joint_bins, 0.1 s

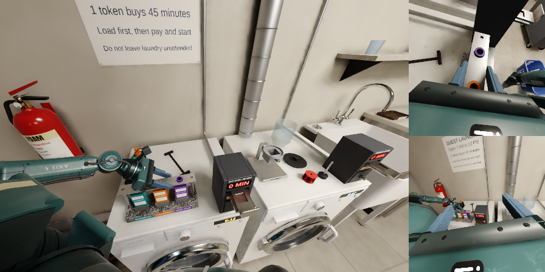R joints 12 55 62 143 -55 74 4, 250 -241 536, 59 80 -7, 81 -59 6, 110. L joints 97 102 -125 123 -62 30 -59, 356 308 150, 46 -61 -65, -79 -61 1, 41. Torso joints 499. Base. Head 25 34. Camera 110 37 593, 75 35 -56, 42 -91 0

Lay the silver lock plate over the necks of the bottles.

128 128 128 128 128 128 128 255 128 127 126 127 129 126 126 66 128 128 128 128 128 128
